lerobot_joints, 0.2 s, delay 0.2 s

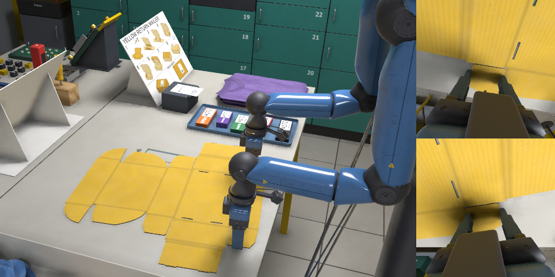R joints -8 -12 102 3 -89 8, 355 -165 14, 0 5 -100, 0 -100 -5, 63. L joints -9 -12 101 3 -89 9, 357 162 14, 0 -5 -100, 0 -100 5, 63. Torso joints 815. Base. Camera 284 1116 877, 14 -85 -51, -98 -18 2
{"right_j1.pos": -8.1, "right_j2.pos": -12.0, "right_j3.pos": 101.6, "right_j4.pos": 2.8, "right_j5.pos": -89.2, "right_j6.pos": 8.2, "right_grip.pos": 67, "left_j1.pos": -9.0, "left_j2.pos": -11.7, "left_j3.pos": 101.4, "left_j4.pos": 2.6, "left_j5.pos": -89.2, "left_j6.pos": 9.0, "left_grip.pos": 67, "t1.pos": 814.8, "forward.pos": 0.0, "left.pos": 0.0, "turn_left.pos": 0.0}

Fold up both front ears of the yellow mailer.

{"right_j1.pos": -0.8, "right_j2.pos": -12.7, "right_j3.pos": 104.4, "right_j4.pos": 12.8, "right_j5.pos": -91.5, "right_j6.pos": 1.5, "right_grip.pos": 64, "left_j1.pos": -1.8, "left_j2.pos": -12.4, "left_j3.pos": 104.1, "left_j4.pos": 12.6, "left_j5.pos": -91.2, "left_j6.pos": 2.1, "left_grip.pos": 64, "t1.pos": 814.9, "forward.pos": 0.0, "left.pos": 0.0, "turn_left.pos": 0.0}
